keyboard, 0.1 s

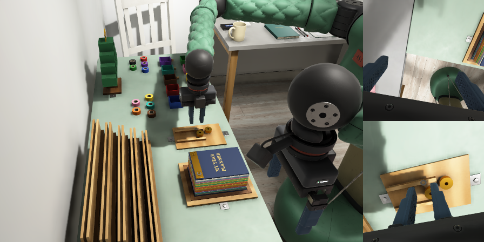R 57 634 808, 0 100 0, 99 0 16, 24. L 188 428 328, 0 100 0, -16 0 99, 110. Camera 684, 1 62 78, 100 -1 0

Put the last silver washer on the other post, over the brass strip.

R> f1 w2
